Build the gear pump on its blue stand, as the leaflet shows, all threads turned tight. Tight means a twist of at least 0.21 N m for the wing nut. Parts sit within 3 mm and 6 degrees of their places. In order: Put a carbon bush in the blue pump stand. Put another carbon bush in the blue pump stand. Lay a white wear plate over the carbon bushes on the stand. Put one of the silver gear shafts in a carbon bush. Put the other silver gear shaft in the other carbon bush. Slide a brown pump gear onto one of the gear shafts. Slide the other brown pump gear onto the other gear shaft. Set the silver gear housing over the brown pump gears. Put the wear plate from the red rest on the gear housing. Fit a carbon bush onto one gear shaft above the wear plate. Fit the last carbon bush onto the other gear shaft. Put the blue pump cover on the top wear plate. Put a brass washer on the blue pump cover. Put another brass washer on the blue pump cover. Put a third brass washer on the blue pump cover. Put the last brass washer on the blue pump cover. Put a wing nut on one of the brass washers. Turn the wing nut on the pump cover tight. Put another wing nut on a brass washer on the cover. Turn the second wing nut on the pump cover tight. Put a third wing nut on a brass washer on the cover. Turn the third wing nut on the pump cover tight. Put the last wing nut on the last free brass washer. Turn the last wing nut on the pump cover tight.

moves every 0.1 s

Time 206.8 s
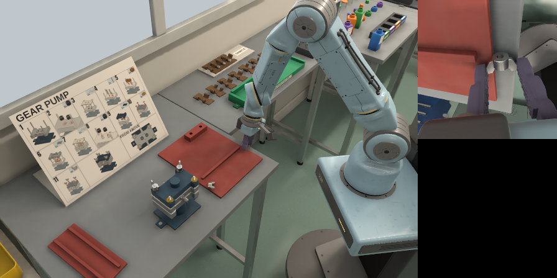C543 R532718470486596477555527579031e562594458

R497478496497501499500
R493473488493503496500
R488475481488506493500
R485479478486507491500
R485483478485507491500
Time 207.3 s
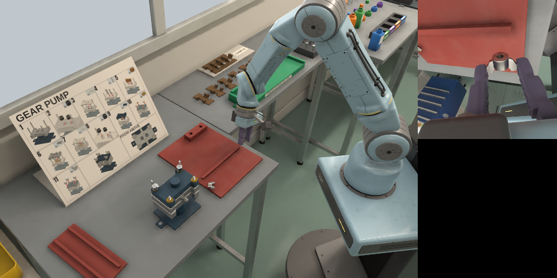C543 R528706463492593463564533570031e565590451

R485487478485507491500
R485488478485507491500
R485489478485507492500
R484489478485507492500
R485489478485507491500
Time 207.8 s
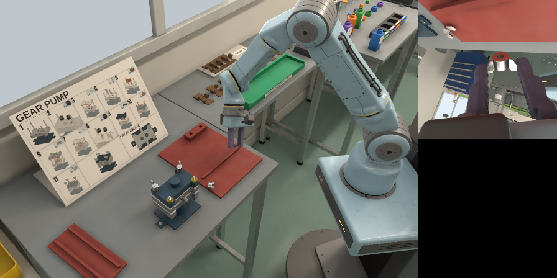C543 R519699451499580440578538549031e561594452

R485490478485507491500
R484489478486507492500
R484489478486507492500
R484489478485507492500
R484489479485507491500
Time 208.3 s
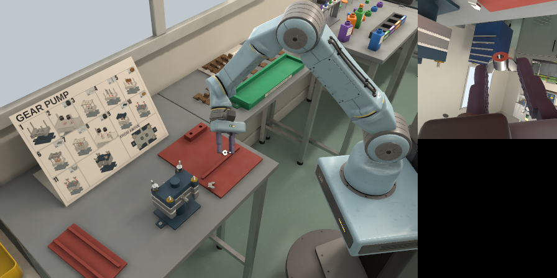C543 R510693439501560420589535528031e555599454

R484488479485507491500
R484488478485507491500
R484488479485508492500
R484488479485508492500
R484488479485507491500
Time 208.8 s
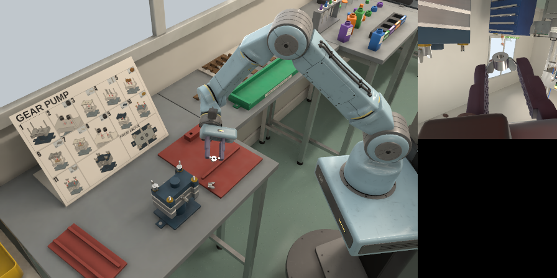C543 R501686428497536407597525506031e550604455

R483488479485507491500
R483489480485507491500
R483489480486507492500
R483490480486508492500
R484492481486507492500e491509491
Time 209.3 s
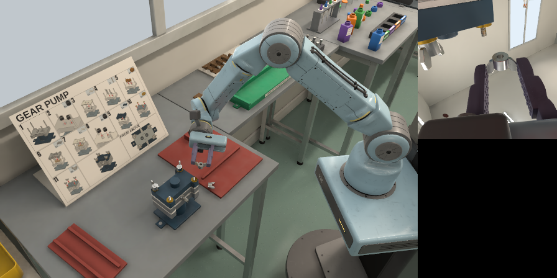C543 R491680417487510401599507488031e546610453

R488499486489505494500
R492506491493504496500
R497505496497502498500
hold
hold
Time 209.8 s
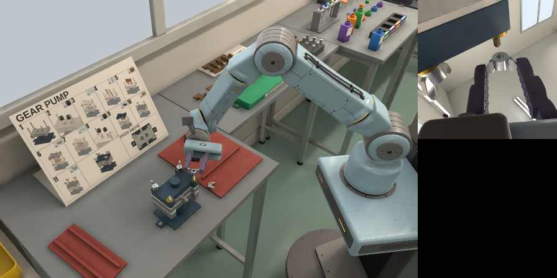C543 R487681412482499402598499482031e542614451

hold
R500502501499500501500
R500504501499501502500
R500504500499501503500
R500504499498501503500
R500505500
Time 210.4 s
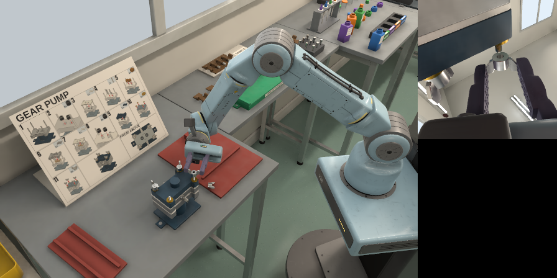C543 R487683412480497402598503480031e541615453

R500505501
R500504500
R500505500
R500506500
R500505500
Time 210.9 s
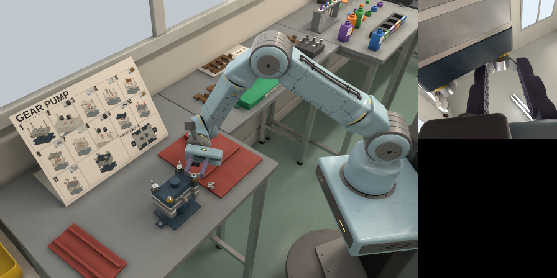C543 R487686412480496402598503480031e540618454

R500503500
hold
hold
R500502500501500500510
R500502500501500500507
hold
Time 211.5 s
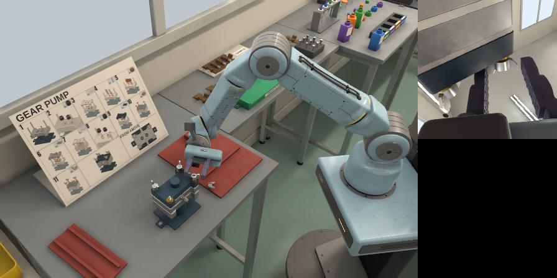C543 R487686412480496402598503480040e540618454

hold
R500498500504500498500
R498494500511501497500
R498490499515501496500
R499490500517501495500
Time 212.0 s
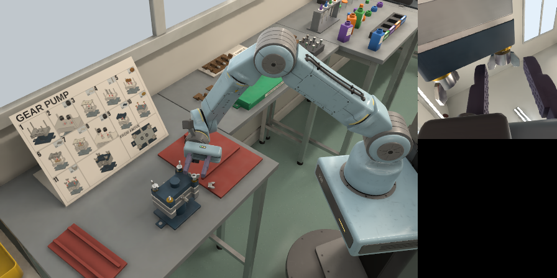C543 R487684412480511403598501480038e543612448

R500494500517502495500
R501497498517502495500
R501500498517502495500
R501500498517502495500
R502500498517502495500
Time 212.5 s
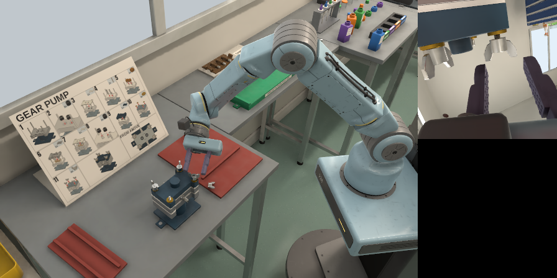C543 R487683412479543412597498476038e550602435

R502501497517502495500
R501501497517502496500
R501501498517501496500
R502500498517501495500
R502501498517502495500
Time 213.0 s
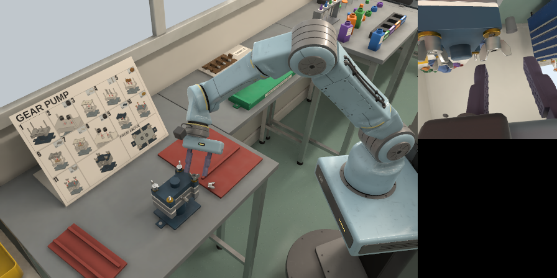C543 R488683411483570431596497473038e557596423

R501501497517502495500
R501501497517502495500
R501501497517502495500e509501472
R502501497517502495500
R502502497517502495500
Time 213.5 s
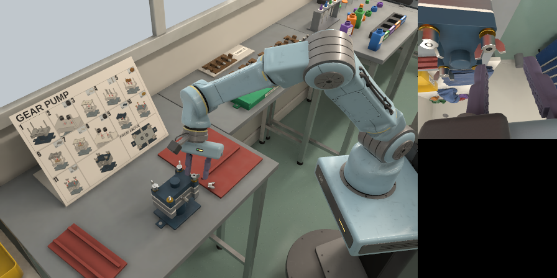C543 R489683409489590458595497469038e562596409

R501501498517502495500
R501501498517501495500
R501502497517501495500
R501502498517502495500
R501502499517502496500
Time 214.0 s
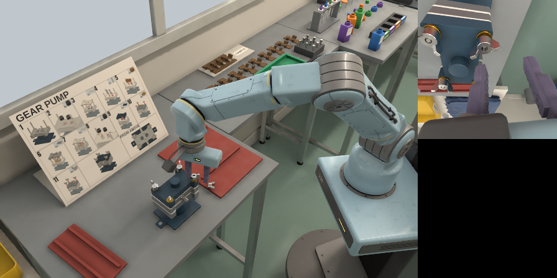C543 R489684408498599488594498465038e563600395

R500503500513501497500
R500505500
R500507501502500499500
R500506501
R500504499500500500500
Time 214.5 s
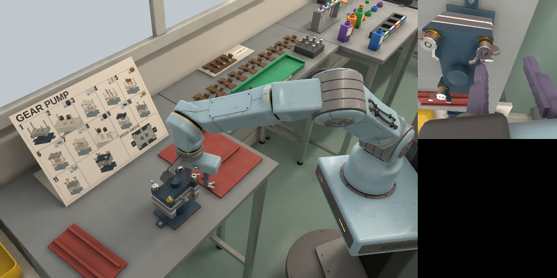C543 R489687408501600501594499465038e563604390

R500502500
hold
hold
R497500508
R494500516
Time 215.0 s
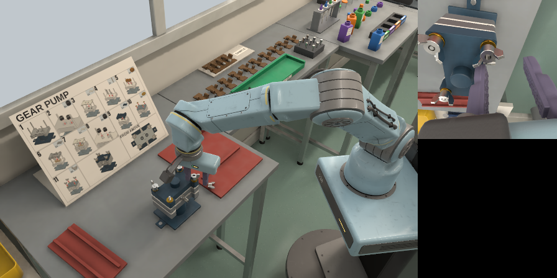C543 R489687410501600501593499464038e562605391

R499501520
R508500520
R516500515
R519500505
R519500493
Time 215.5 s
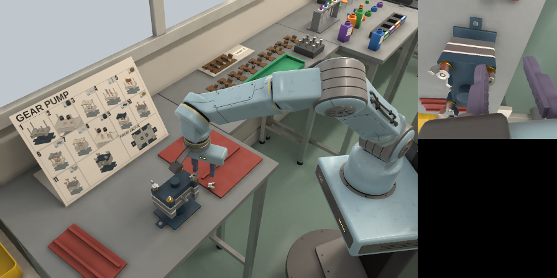C543 R495687417501600500593500464038e564601394

R515499486
R507500481
R497500478
R488500481
R483501487
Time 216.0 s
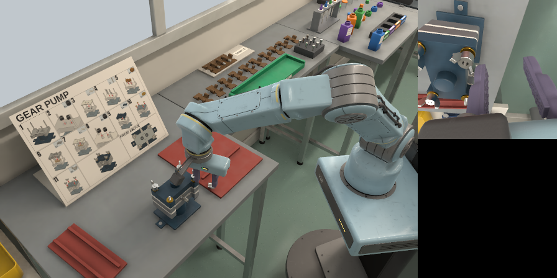C543 R494687407501600501593499464038e567601389

R481501499
R482500508
R488500516
R496500521
R505500521
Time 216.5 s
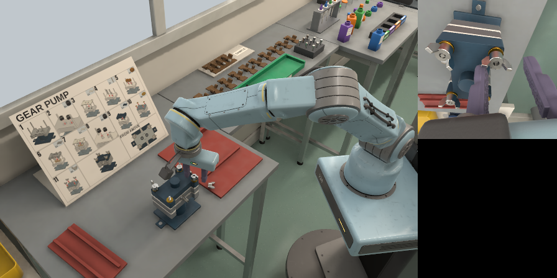C543 R489687413501600500594499465038e561605393

R512500519
R518500510
R520500500
R517500489
R512500483e511498488
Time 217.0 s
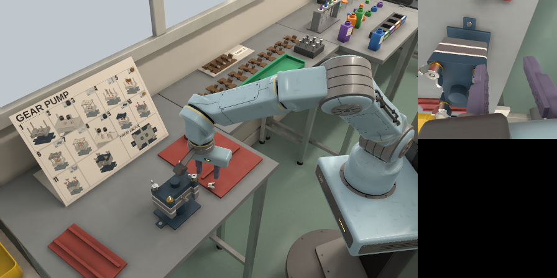C543 R497687414501600500593500465038e566600393

R502500479e505504487
R493500479
R485500484
R481501492
R481501504
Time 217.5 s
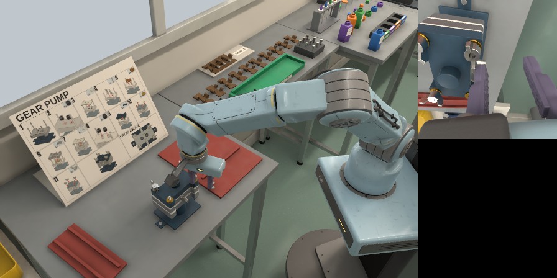C543 R491687407501600501593499464038e564604389

R484500512
R492500519
R500500522
R509500520
R516500516
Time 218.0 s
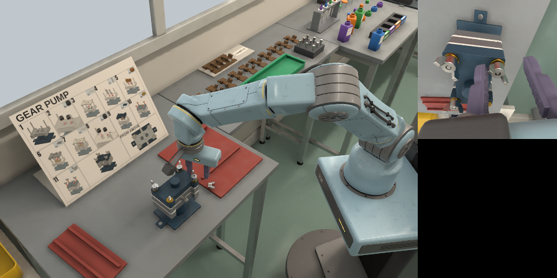C543 R491688417501600500593499464038e561604393

R520500504
R519500494
R514500486
R507500480
R497500478
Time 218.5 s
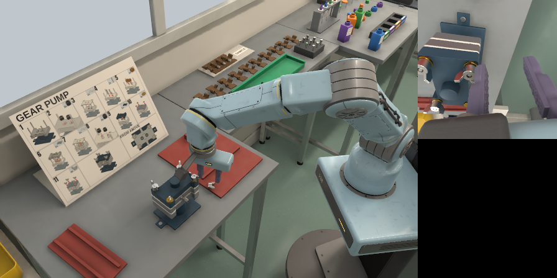C543 R497687411501600501593500464038e567600391

R488500481
R482501488
R481501499
R483500509
R487500516
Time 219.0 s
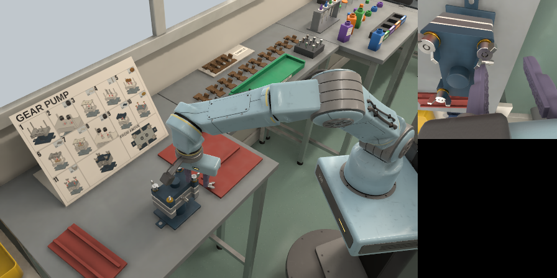C543 R489688409501600501593499465038e562605390

R496500521
R505500522
R514500518
R519500509
R519500497
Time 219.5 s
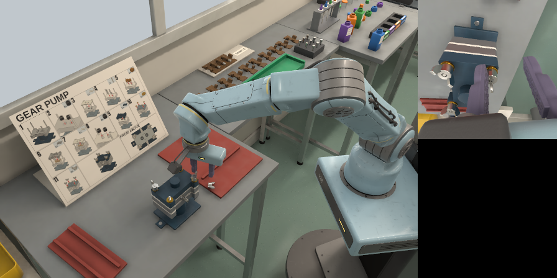C543 R494688417501600500594500465038e563601394

R517500490
R510500483
R502500478
R492500480
R485500484
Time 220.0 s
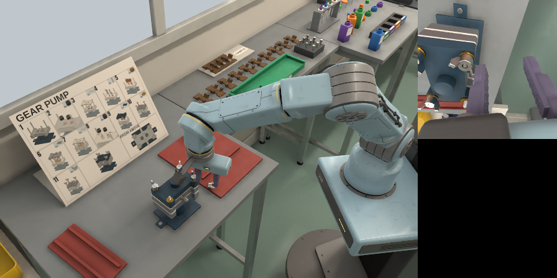C543 R495688408501600501593499464038e567601390

R480500494
R480500503
R486500509
R493500512
R498500513
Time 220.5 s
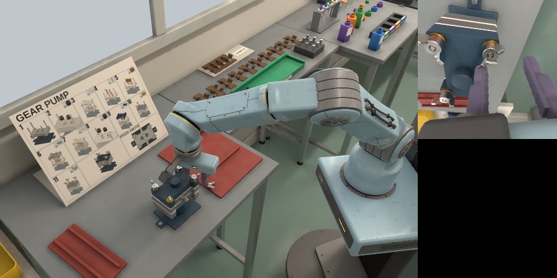C543 R488688410501600500594499465038e561605391

R498500515
R499500515
R499500514
R499500514
hold
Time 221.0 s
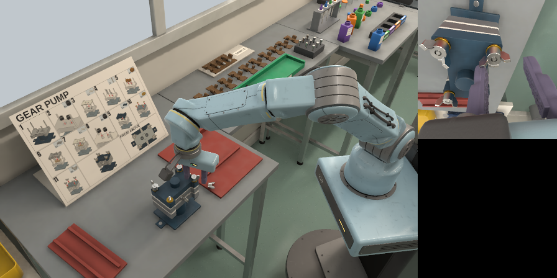C543 R488688411501600498594498465038e560604393

hold
hold
R499500507
R499498501
R500488499e505499494
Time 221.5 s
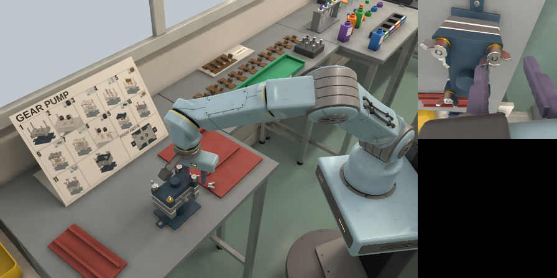C543 R488687411501600499593499464038e561605393

R501477499502499501500
R503470501502493502500
R504472504503486502500
R505482505504483502500
R506493505505482503500
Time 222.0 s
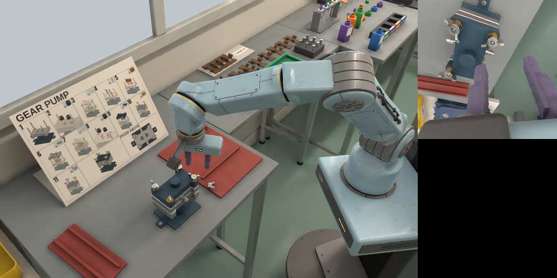C543 R490675412497600505599504485038e567598394

R505501505505482503500
R505504505505482503503
R505506505504482503500
R506508505504482503500
R506509506504482503500
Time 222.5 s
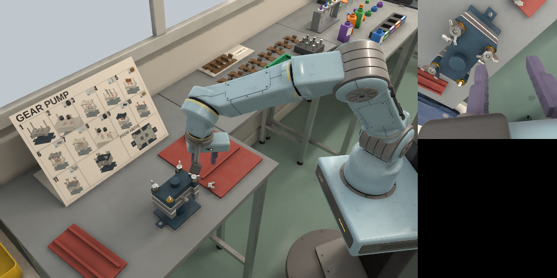C543 R493678415489599510598509520041e572594396

R506511505505482503500
R505511505505482503500
R505512504504482503500
R505513505504482503500
R506513505504482503500
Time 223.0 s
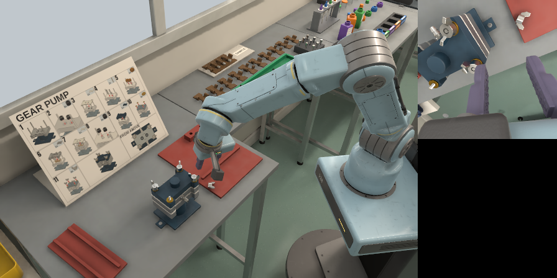C543 R496684418479597513584511553041e574590399

R506513505505482502500
R505514505505483503500
R505515505504482503500
R505514505504482503500
R505514505504482503500
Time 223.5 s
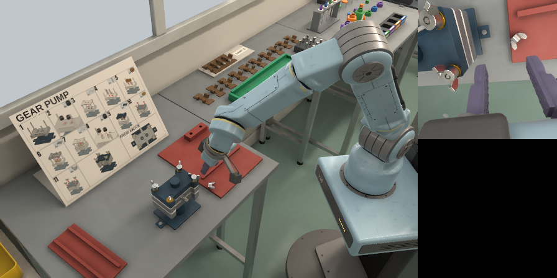C543 R499692420470595512560509579041e574588405

R506515504504482503500
R506515504504483503500
R505514504504483503500
R505514504505482503500
R506516505505481503500
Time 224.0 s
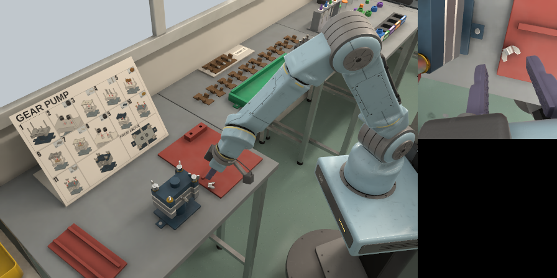C543 R502700423462592508529504596041e571587413

R506517504504482503500
R505518504503484502500
R504518503503487502500
R503517502502491502500
R502511501
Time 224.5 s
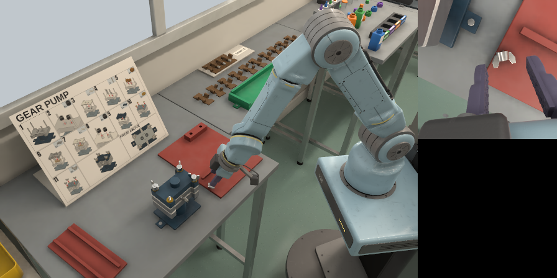C543 R504710424457590502505500600041e564590423

R500503500500499500500
hold
hold
R500507501
R500513501
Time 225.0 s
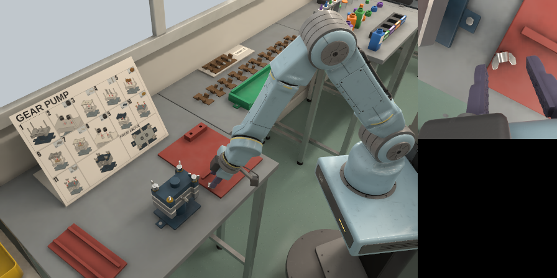C543 R504712424457590502505500600041e563591423

R500516501501500499500
R500514500
R500510499
R500507500
R500503501
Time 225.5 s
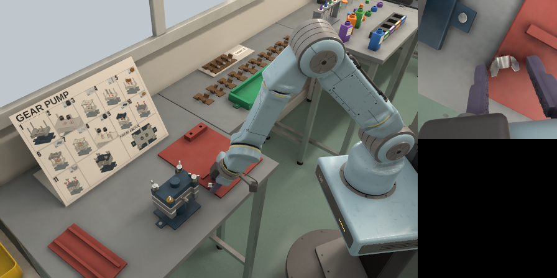C543 R504718424458591503505499600041e558595422

R500501502
hold
hold
R500500500500500500460
hold
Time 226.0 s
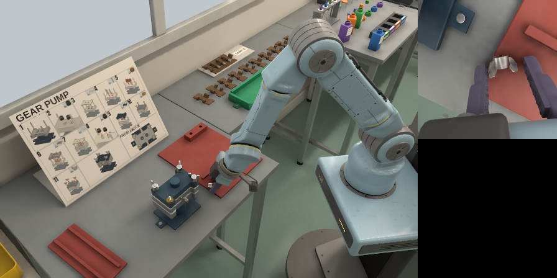C543 R504718425458591503505499600033e558596423

hold
hold
hold
hold
hold
hold
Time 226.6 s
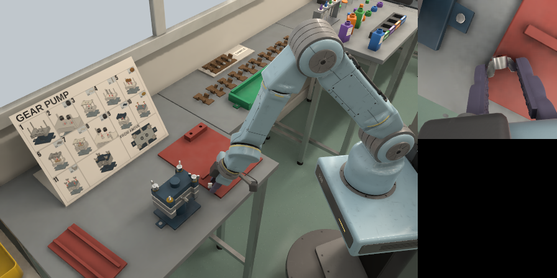C543 R504718425458591503505499600030e558596423

R500489500
R500475500
R500461500
R499452499499500499500
R497448497497503496500
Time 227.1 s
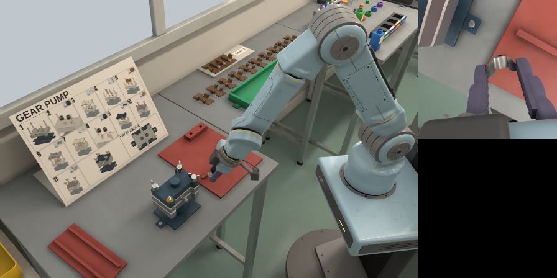C543 R504702425458591502505500600030e569586423

R495451494494506492500
R492463491492507489500
R490474490491508487500
R490483489490509486500
R490488489490509486500
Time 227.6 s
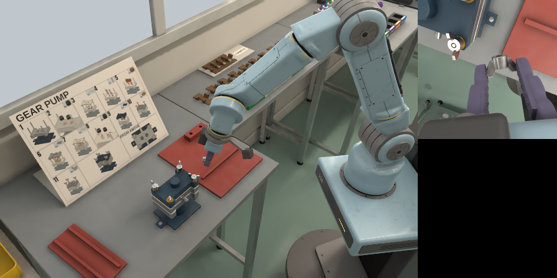C543 R500683420477597493520512597030e576582426

R490492489490509486500
R491494488490509486500
R491496489490510487500
R490497489490509487500
R490498489490509486500
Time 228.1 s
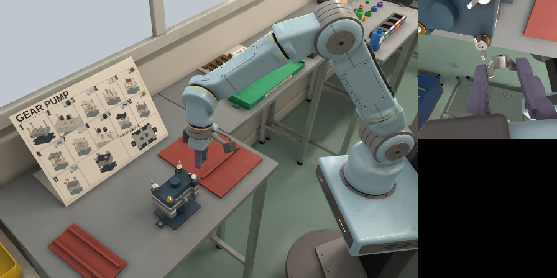C543 R494680414499597477541522588030e566589428

R490499489490509486500
R490499489490509487500
R490500489490509487500
R490501488490509487500
R490502488490509487500
